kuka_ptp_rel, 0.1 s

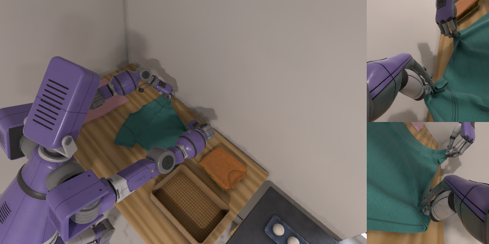R joints 107 6 -34 12 75 -64 -95, 740 -116 828, 31 1 -95, 20 98 7, 0, tips 18 48 121, 26 59 126, 5 55 126, -12 49 122. L joints 102 16 -39 40 70 -60 -58, 761 134 892, 31 0 -95, -51 85 -17, 0, tips 13 -47 121, 24 -54 125, 3 -58 127, -12 -49 121. Torso joints 352. Base. Camera 43 -526 1888, 52 37 -77, 70 -70 13

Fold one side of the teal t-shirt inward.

R: PTP_REL {A1 -1.09, A2 1.08, A3 -0.93, A4 3.72, A5 -0.26, A6 -0.90, A7 2.64}
L: PTP_REL {A1 -0.60, A2 1.01, A3 -0.12, A4 2.72, A5 -0.19, A6 -0.96, A7 1.96}
SET_torso({t1 -1.0})
